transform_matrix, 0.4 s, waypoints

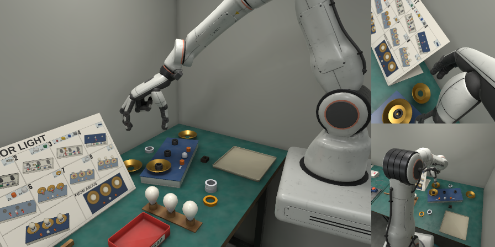R 677 -22 210, 2 2 -100, 91 42 2, 108, tips 22 1 177, 34 131 178, 9 131 178, -14 57 93, -31 55 84. Base. Camera 151 775 594, 39 -84 -37, -91 -41 -1
matrix: -0.417 0.909 0.017 0.677 0.909 0.417 0.019 -0.022 0.010 0.024 -1.000 0.210; gripper: 0.108; thumb: 0.022 0.001 0.177; index: 0.034 0.131 0.178; middle: 0.009 0.131 0.178; ring: -0.014 0.057 0.093; little: -0.031 0.055 0.084
base: 0.000 0.000 0.000

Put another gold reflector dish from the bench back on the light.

matrix: -0.114 0.993 0.023 0.727 0.993 0.114 0.000 -0.028 -0.003 0.023 -1.000 0.204; gripper: 0.109; ring: -0.014 0.058 0.093; little: -0.030 0.056 0.084
